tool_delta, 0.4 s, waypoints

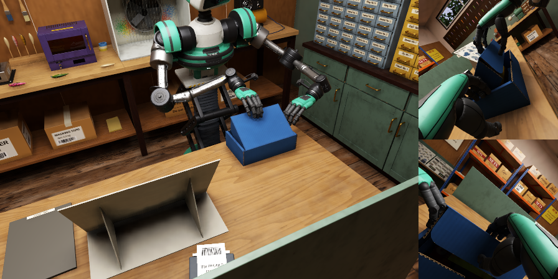R 157 653 1069, 22 83 -52, 32 -56 -76, 40, tips 15 23 124, 21 78 125, 4 78 125, -12 84 121, -27 75 109. L 311 714 1101, -37 89 -29, 71 47 53, 58, tips 15 -11 125, 21 -83 125, 4 -83 125, -13 -83 122, -28 -85 109. Base. Camera 1584, -4 58 81, 100 6 0

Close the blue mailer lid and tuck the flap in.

R500479515493500500484t500503500i500496500m500498500r500499500l500500500 L501504510497500500485t500499500i500509500m500500500l500500500 B500500500
